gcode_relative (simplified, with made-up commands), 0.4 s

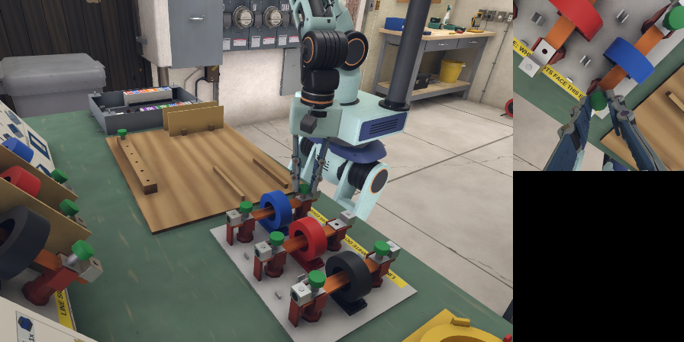R 346 247 103, 0 0 -100, 82 -58 0, 26. Base. Camera 816 727 491, -50 -72 -48, -83 55 5

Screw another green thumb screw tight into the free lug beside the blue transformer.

G91 G1 X0.0 Y0.0 Z0.0 A0.0 B0.0 C-13.8 S0.0
